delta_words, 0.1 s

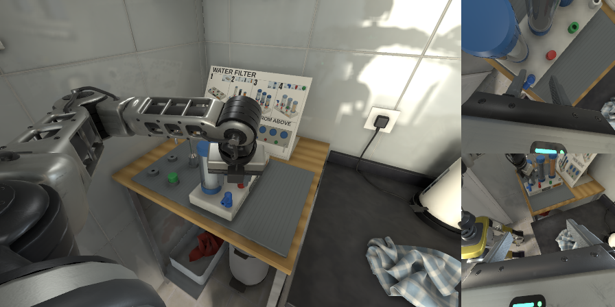R 371 130 51, -58 59 56, 65 -7 76, 110. L 7 332 354, -3 93 36, 100 4 -1, 48. Base. Head 41 35. Camera 1308, 0 58 82, 100 0 0

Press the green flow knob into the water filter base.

R right 0 L left 18 up 2 near 9 tipnear 7 cw 2 close 1 B500500500
